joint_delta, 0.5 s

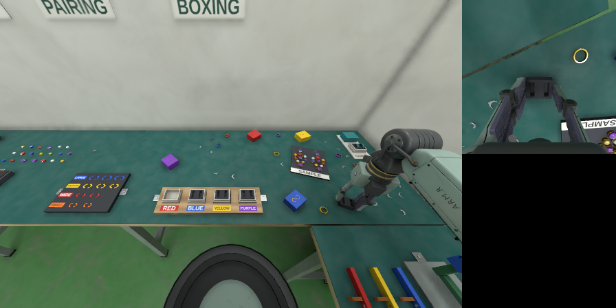R joints 110 98 -84 106 -80 94 21, 495 -399 32, -1 0 -100, 40 92 0, 46. Torso joints 574. Base. Head 0 45. Camera 237 0 506, 71 0 -71, 0 -100 0

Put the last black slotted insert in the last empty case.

R500534546515548529517498 B500500500
